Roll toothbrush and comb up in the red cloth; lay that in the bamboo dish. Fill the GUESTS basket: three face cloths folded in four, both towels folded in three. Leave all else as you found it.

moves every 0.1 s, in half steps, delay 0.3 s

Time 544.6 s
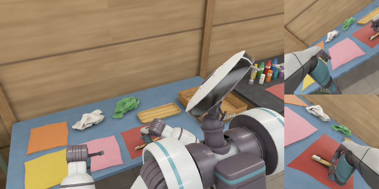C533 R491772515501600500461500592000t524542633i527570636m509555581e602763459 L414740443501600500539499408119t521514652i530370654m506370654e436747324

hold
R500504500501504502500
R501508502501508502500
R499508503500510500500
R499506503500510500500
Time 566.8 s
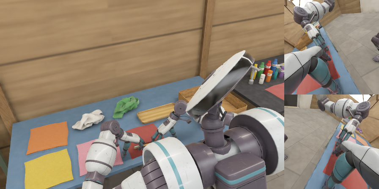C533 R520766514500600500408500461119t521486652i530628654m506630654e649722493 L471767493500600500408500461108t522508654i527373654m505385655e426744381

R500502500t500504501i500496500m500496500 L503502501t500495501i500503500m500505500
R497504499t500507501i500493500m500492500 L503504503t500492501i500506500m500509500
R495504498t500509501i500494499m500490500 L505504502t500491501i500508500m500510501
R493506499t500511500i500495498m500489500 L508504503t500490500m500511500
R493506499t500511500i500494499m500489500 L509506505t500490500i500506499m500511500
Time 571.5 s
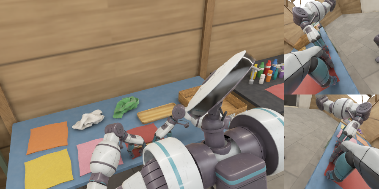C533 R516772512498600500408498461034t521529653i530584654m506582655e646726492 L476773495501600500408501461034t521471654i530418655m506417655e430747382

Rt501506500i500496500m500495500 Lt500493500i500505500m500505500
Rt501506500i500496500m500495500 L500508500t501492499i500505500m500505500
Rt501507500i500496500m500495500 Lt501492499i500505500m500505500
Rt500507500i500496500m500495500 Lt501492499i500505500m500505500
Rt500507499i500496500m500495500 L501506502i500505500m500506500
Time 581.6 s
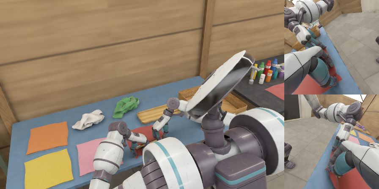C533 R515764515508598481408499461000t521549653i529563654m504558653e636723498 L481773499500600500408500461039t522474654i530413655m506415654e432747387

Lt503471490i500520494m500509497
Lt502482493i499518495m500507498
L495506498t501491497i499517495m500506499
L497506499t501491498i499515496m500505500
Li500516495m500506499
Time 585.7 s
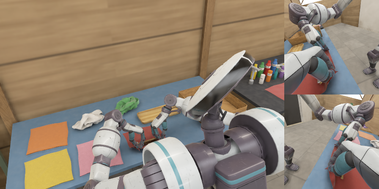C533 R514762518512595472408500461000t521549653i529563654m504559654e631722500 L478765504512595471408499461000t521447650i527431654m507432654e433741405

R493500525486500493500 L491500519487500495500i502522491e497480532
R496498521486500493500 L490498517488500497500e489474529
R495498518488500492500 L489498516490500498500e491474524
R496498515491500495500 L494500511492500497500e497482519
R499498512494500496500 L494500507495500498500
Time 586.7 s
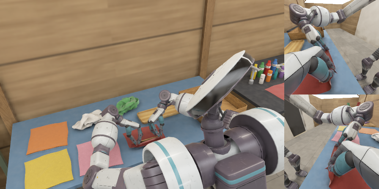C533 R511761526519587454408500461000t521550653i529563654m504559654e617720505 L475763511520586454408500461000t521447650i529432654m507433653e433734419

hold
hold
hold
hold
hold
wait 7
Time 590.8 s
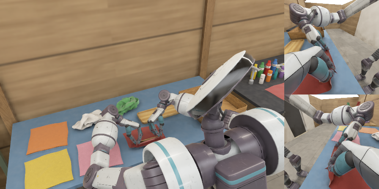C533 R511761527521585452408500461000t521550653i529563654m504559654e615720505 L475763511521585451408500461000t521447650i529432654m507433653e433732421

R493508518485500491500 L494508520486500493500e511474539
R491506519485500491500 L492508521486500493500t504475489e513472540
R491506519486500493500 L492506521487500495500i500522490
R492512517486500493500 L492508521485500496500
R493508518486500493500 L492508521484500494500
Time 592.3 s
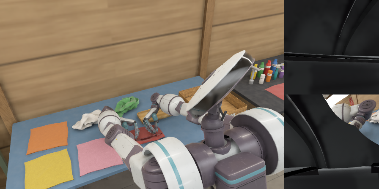C533 R504767540532553422408500462000t520550652i529563654m504559654e563705506 L470768526533555423408500460000t521447651i529432654m505436653e458706460

Re496500500
Le497502499
L500504500
hold
hold
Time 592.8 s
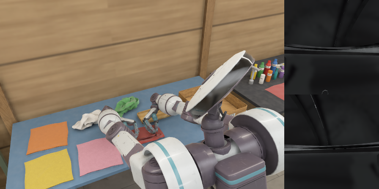C533 R504767540533553422408500462000t520550652i529563654m504559654e557702505 L469768526532555423408499461000t521447651i529432654m505435653e459704462

hold
R500500500
Rt505529487i500481491m502492495 Lt504477490i500520491m501507496
R500500500501500502500t503514494i500495497m501503498 L500502500t502490496i500509496m501499499
R500500500503500503500t502493500i501513501m501517501 L500500500503500501500t500510501i499493499m500486501
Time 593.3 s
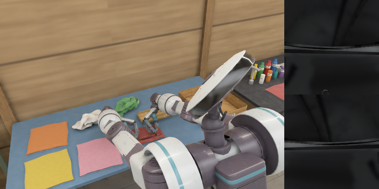C533 R504767540533553422408501461000t520550652i529563654m504559654e556702505 L469768526532556423408499461000t521447651i529432654m505435653e459704462

R503498501505500502500t502482501i501517501m501522501e549518513 L501498502505500502500t499520503i498484501m500487501
R501496502503500503500t502480502i502520500m502521501e535506511 L498494501t501523503i499484500m500488500
R500496500503500503500t500486501i501512500m501514500e522504506 L499494498503498501500t500515502i500489501m500487501
Rt500496500i501504500m501505500e516508502 L499500498t500505500i500497500m500493500
Rm500500501 L498498501502500499500m500497501
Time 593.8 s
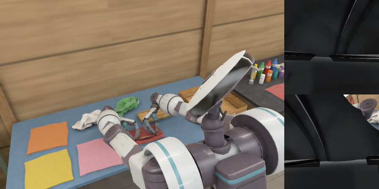C533 R504767541533555424408501461007t521545652i529573655m505573654e565706506 L469768526531557424408499461008t521454651i530427654m506426653e455706459

Rm500498500 Lt500499500
hold
hold
R498498505505500502500 L498498505503500503500
R496496511511500504500 L496496511508500503500
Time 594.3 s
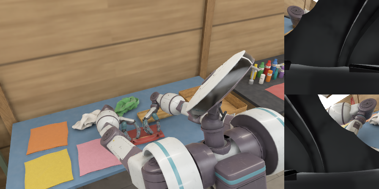C533 R504766541532557424408500461031t522532653i530583655m506584655e569707507 L469767526531559425408500461031t521468653i530416654m506416654e452708457

R496492517514500507500 L491492515513500505500
R495492519517500508500 L489490516516500506500
R494490520517500508500 L488488516518500505500
R495490518519502509500 L488488516518500507500
R496490517521502508500 L489488514519498509500
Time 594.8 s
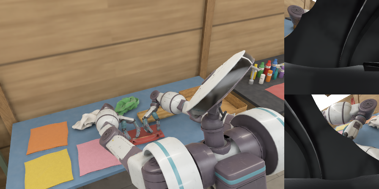C533 R503766543531563429408500461031t522532653i530583655m506583654e572706508 L468766528530563429408500461031t521468653i530416654m506416655e451707456

R499488518519500509500 L490488513519498509500
R496486517519500509500 L490488511520500506500e465498474
R498488516519500509500 L487488510520500506500
R500488515519500509500 L486488508518498507500
R501488513519502509500 L490490507519500509500
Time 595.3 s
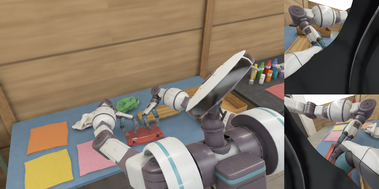C533 R502763549525577441408500461031t522532653i530583655m506583654e581706511 L465764533524577441408499461031t521468653i530417654m506416655e442707450

R503488512519502509500 L489488505521500508500
R505488511519500509500e546498506 L489486505521500508500
R505488511519500509500e546496506 L488486503520500506500
R504488509519500509500 L487488501520500506500
R506490508519500509500 L487490499521498508500
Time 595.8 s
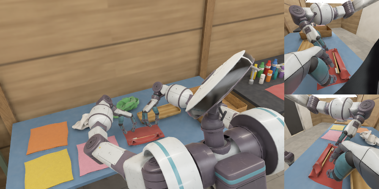C533 R502760553518588457408500461031t522532653i530583655m506583654e592706512 L461761536518588456408499461031t521468653i530417654m506416655e433708443

R508488508519500509500 L487488499519498509500
R508488508519500509500 L486486498518500507500
R510488509519500509500 L487488499520500506500
R510490509517500510500 L486492498518500507500
R509490505515500509500 L488492497516500506500
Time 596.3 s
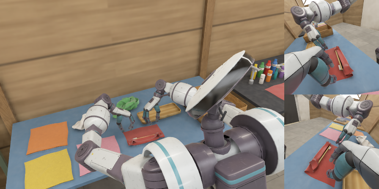C533 R503757557511596474408501461031t522532653i530583655m506583654e604706513 L457758537510596474408499460031t521468653i530417654m506416655e425709434

R508494503511500506500 L490492498513500505500
R505496502508500503500 L494494496508500503500e486496482
R503498501505500502500 L497498497504500500500
hold
L500502500500500500500
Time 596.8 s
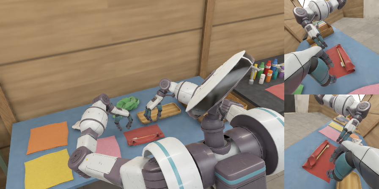C533 R505755559504599490408500461031t522532653i530583655m506583654e614707512 L454756538504599490408500461031t521468653i530417654m506416655e419710426

hold
Rt500498500i500502500m500502500 Lt500502500i500498500m500498500
R500500491t500495500i500505500m500505500 L505500491501500502500t500505500i500495500m500495500
R502500479503500501500 L512500484503500501500
R506502469505500502500t500497500 L520500476505502502500
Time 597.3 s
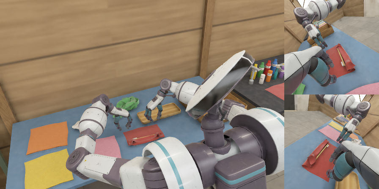C533 R505754559503600492408500461031t522532653i530583655m506583654e616707512 L453755537503600492408500461031t521468653i530417654m506416655e418710424

R508502464505500502500 L522500471505502502500
R509502461505500502500 L524502470505500502500
R506502460503500503500e535506491 L523504468505500502500
R507506462503500503500e535504491 L526506469505500502500
R509508461503498503500 L523506468
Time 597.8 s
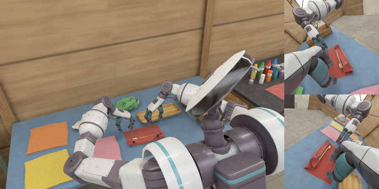C533 R506755554502600495408500461040t521528653i530588655m506588654e621709510 L457755533502600495408500461041t521472653i530412655m506412655e416712419

R511508460 L522508471502500499500
R509508461501500502500 L521510473502500499500
R510514463 L517516475
R510518467 L515520478
R507526475 L511528484e498506486
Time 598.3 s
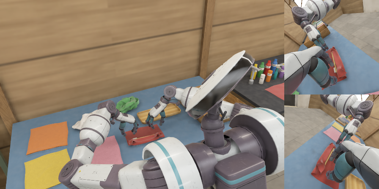C533 R508756543500600499408500461040t521528653i530588655m506588654e630711507 L463757525500600499408500461041t521472653i530412655m506412655e413715410

R504534485 L507536490
R503536492 L503534497
R501534497 L500532500
R500526500 L500526500
R500518500 L499518498
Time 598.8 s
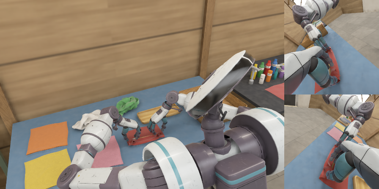C533 R510762535500600500408500461040t521528653i530588655m506588654e635715504 L467763519500600499408500461041t521472653i530412655m506412655e412717405

R500510500 L500508500
hold
hold
hold
Rt500502500i500497499m500499500 Lt500497500i500501500m500502500
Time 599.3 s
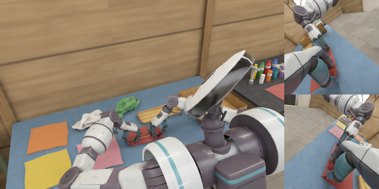C533 R510768535500600499408499461040t521528653i530588655m506588654e635717503 L467770519500600499408500461041t521472653i530412655m506412655e414720405

Rt500505500i500494499m500496500 Lt500493500i500505500m500505500
Ri500495500 Lm500505500
Rt500504500m500496500 Lt500495500i500505500m500505500
Rt500504500i500497500m500496500 Lt500496500i500505500m500505500
Ri500495500m500496500 Lt500496500i500505500m500505500
Rt500503500i500495500m500496500 Lt500496500i500505500m500505500
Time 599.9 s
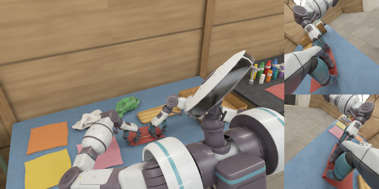C533 R510768535500600499408499461032t522532653i530583654m506585654e635717503 L467769519500600499408500461030t521466653i530416655m506416655e414720405

Rt500503500i500496500m500496500 Lt500496500i500505500m500505500
Rt500504500i500495500m500496500 Lt500496500i500505500m500505500
Ri500495500m500496500 Lt500496500i500505500m500505500
Rt500504500i500495500m500496500 Lt500495500i500505500m500505500
Rt499504500i500495500m500496500 Lt500495500i500505500m500506500
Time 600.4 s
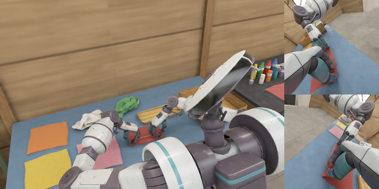C533 R510768535500600499408499461021t522536653i530577655m506579654e635717503 L467769519500600499408500461017t522461653i530423655m506424655e414720405

Rt499504500i500495500m500496500 Lt500495500i500505500m500506500
Rt500504500i500495500m500496500 Lt500495500i500506500m500506500
Rt500504500i500494500m500496500 Lt500495500i500506500m500506500
Rt500504500i500494500m500496500 Lt499495500i500506500m500506500
Rt500504500i500494499m500496500 Lt500495500i500506499m500506499
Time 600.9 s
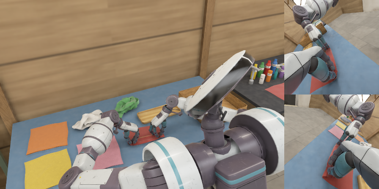C533 R510768535500600499408499461009t521542653i530570655m506573654e635717503 L467769519500600499408500461003t522454653i530431655m506432655e414720405

Rt500505500i500494499m500495500 Lt500494500m500504499
Rt500505500m500495500 Lt501491497i499507497m500504498
Rt500506500m500495500 Lt502478492i499515494m501507496
Rt500508499m500495500 Lt504467485i498523490m501511494
Rt501510497i499493498m500498499 Lt505465483i498526488m501511494
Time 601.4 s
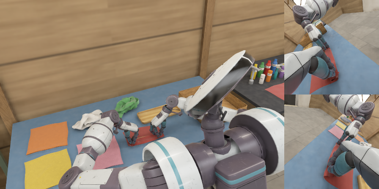C533 R510768535500600499408499461000t521546654i530564655m506567654e635717503 L467769519500600499408500461000t521450655i530436655m506438655e414720405

Rt503523492i499485494m500494497 Lt505466484
Rt504534485i498477489m500491494
Rt505537483i498475488m501489494
hold
Rt505534484m501491495
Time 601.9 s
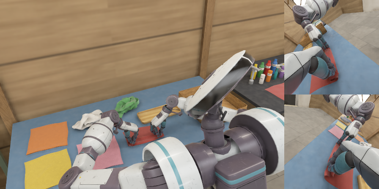C533 R510768535500600499408499461000t521549654i531563655m506562654e635717503 L467769519500600499408500461000t520447653i531437655m505442653e414720405

hold
hold
hold
hold
hold
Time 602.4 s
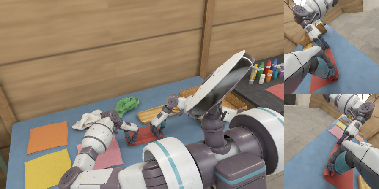C533 R510768535500600499408500461000t519552653i530562655m505561653e635717503 L467769519500600499408500461000t520447653i531437655m505442653e414720405

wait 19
L500498500t504474488i498518492m501504497
L500496500t502498497i499497499m500490501
L502494499t501524500i500476500m500470501
L502494499t501529501i499469500m499469503
L502494499501500502500t501529501i500476500m501481500
L502492499t500515500i499487499m501489499
L502494499m501494499
L500494500m500495500
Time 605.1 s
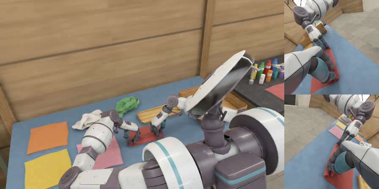C533 R510768535500600499408499461000t519552653i530562655m505561653e635717503 L467768519500600500408500461025t521463653i531418655m505417655e413720405

L499496498
L499496498502500499500
hold
hold
L501500502
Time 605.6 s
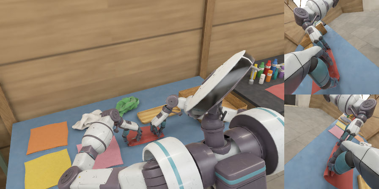C533 R510768535500600499408499461000t519552653i530562655m505561653e635717503 L468767519499600500408499461052t521478653i530406654m506406654e413719405

hold
L500502500
L502506499
L504512498
L504516498501500497500
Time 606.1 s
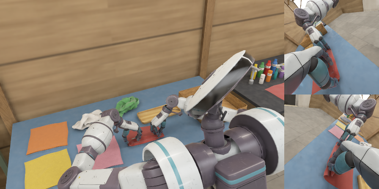C533 R510768535500600499408499461000t519552653i530562655m505561653e635717503 L468766519500600501408500461052t521478653i530406654m506406654e413719404

L503516497
L503510497
hold
L500500500
hold
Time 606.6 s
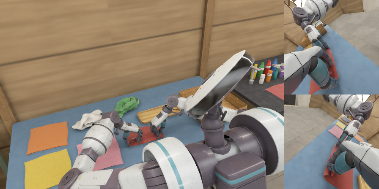C533 R510769535500600499408499461000t519552653i530562655m505561653e635717503 L469770518501600501408501461052t521478653i530406654m506406654e414721403

hold
L500504500
L500508500
L500510500
L500508500
L500508500
L500500500
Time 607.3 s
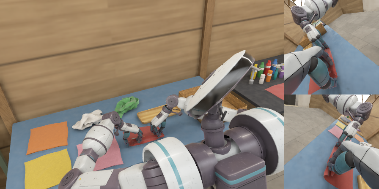C533 R510768535500600499408499461000t519552653i530562655m505561653e635717503 L469771518501600501408501461052t521478653i530406654m506406654e414721403

hold
hold
hold
hold
Li500500501
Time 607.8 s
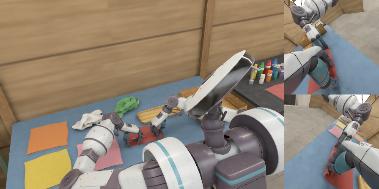C533 R510769535500600499408499461000t518553653i530561654m505561653e635717503 L469772518501600501408501461052t521478653i530406654m506406654e414722403

Lt500498500m500501500
Lt500495500i500504500m500504500
L498502501i500506500m500505500
L498504501t500496500m500505500
Lt500497500i500505500m500505500
Lt500497500i500506500m500505500
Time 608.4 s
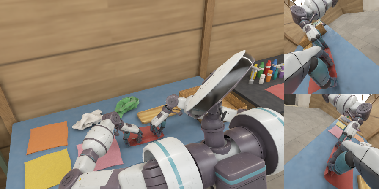C533 R510768535500600499408499461000t518553653i530561654m505561654e635717503 L469771518501600501408501461047t522475653i530407655m506408654e414722403

Lt500497500i500506500m500505500
Lt500497500i500506500m500505500
Lt500496500i500506499m500505500
Li500507499m500505500
Lt500496500i500506500m500505500
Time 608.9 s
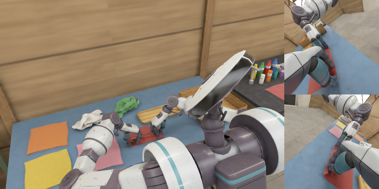C533 R511768535500600499408499461000t518553653i530561654m505562654e635717503 L469771519501600501408502461035t522471653i530415655m506416654e414722403

Lt500496500m500505500
Lt500496500i500505500m500505500
Lt500496500i500507500m500505500
Lt499496500i500507500m500505500
Lt499496500i500507499m500506500
